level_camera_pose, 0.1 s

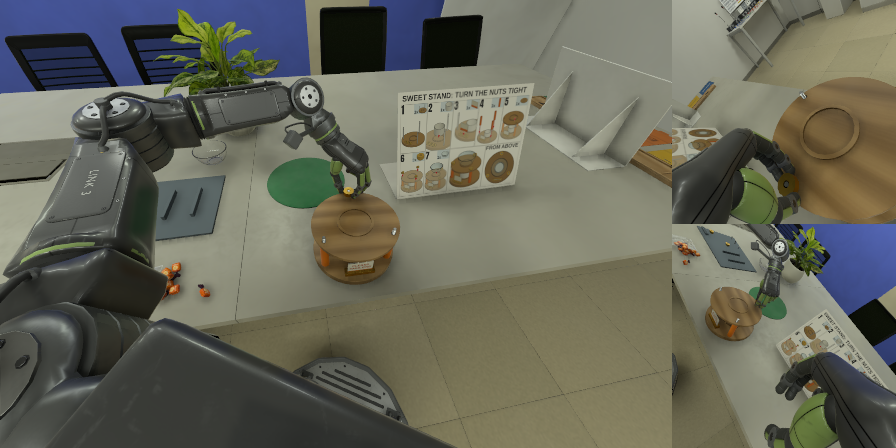R 437 164 191, 1 100 -3, -63 2 77, 36, tips 15 21 125, 23 72 125, 6 73 125, -10 40 66, -22 39 60. L 31 381 425, 0 100 0, -95 0 31, 19, tips 16 -30 124, 24 -64 126, 6 -64 125, -10 -41 57, -22 -42 51. Base. Head 20 50. Camera 509, 0 77 64, 100 0 0
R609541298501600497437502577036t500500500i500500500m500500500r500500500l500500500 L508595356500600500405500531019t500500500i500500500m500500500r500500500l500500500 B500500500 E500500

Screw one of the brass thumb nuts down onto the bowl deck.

R609541298501600497437503577036r500500499 L508595357500600499428501569004t499487497i499509498m500507497
